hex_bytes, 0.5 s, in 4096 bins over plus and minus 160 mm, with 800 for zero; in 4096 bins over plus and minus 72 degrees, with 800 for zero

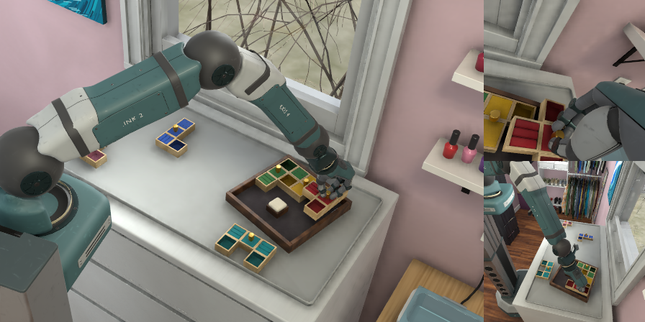R 272 1132 1102, -14 99 5, 94 12 33, 6, tips 16 38 123, 23 60 125, 6 58 125. Base. Camera 1222, 4 69 73, 100 -6 0

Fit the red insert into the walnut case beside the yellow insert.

7F67E389880782E848FFF800800800800800800800800800800800800
